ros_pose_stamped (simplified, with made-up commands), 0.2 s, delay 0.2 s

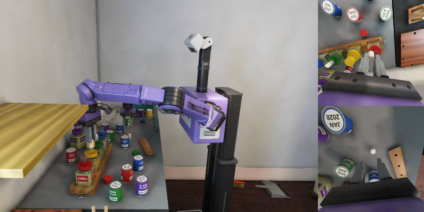R 461 -211 102, 0 0 -100, -99 11 0, 36. L 622 289 229, -1 0 -100, 50 87 -1, 18. Base. Camera 476 1222 627, -15 -95 -26, -99 14 4
right_pose: {position: {x: 0.4614, y: -0.2112, z: 0.1015}, orientation: {x: -0.666, y: 0.746, z: 0.001, w: 0.002}}
right_gripper: {position: 0.0359}
left_pose: {position: {x: 0.6221, y: 0.2891, z: 0.2294}, orientation: {x: -0.259, y: -0.966, z: 0.004, w: 0.006}}
left_gripper: {position: 0.0181}
base: {forward: 0.0000, left: 0.0000, turn_left: 0.000}

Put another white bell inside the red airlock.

right_pose: {position: {x: 0.4490, y: -0.2259, z: 0.0733}, orientation: {x: -0.667, y: 0.745, z: 0.002, w: -0.002}}
left_pose: {position: {x: 0.6518, y: 0.2971, z: 0.2231}, orientation: {x: -0.239, y: -0.971, z: 0.001, w: -0.001}}
left_gripper: {position: 0.0142}
